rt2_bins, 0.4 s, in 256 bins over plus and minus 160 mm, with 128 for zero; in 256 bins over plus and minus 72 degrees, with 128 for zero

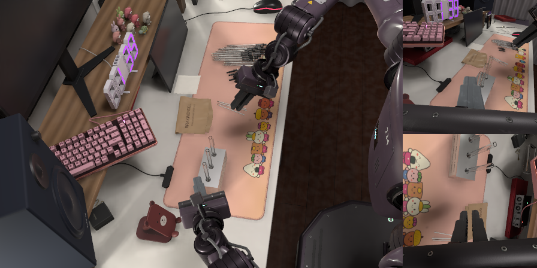R 484 -169 923, 54 26 -80, 78 21 59, 7. L 536 92 935, 41 -85 -34, -90 -43 0, 0. Base. Camera 309 517 1837, 23 -52 -82, -97 -22 -13

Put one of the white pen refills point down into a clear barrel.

0 122 82 90 98 157 174 235 128 128 128 128 128 128 255 128 128 128
